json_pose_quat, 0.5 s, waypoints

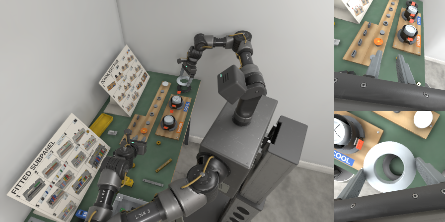R 523 -433 92, 17 27 -95, 83 -56 -1, 102. L 449 145 161, 30 -78 -54, -93 -36 0, 30. Base. Camera 5 557 1024, 37 -55 -75, -84 -54 -2
{"right": {"position": [0.523, -0.433, 0.092], "rotation": [0.078, -0.873, -0.460, -0.141], "gripper": 0.102}, "left": {"position": [0.449, 0.145, 0.161], "rotation": [0.270, 0.725, -0.497, 0.394], "gripper": 0.030}, "base": [0.000, 0.000, 0.000]}

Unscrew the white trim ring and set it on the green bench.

{"right": {"position": [0.530, -0.458, 0.026], "rotation": [0.070, -0.890, -0.428, -0.144], "gripper": 0.092}, "left": {"position": [0.449, 0.145, 0.160], "rotation": [0.269, 0.725, -0.497, 0.394]}}
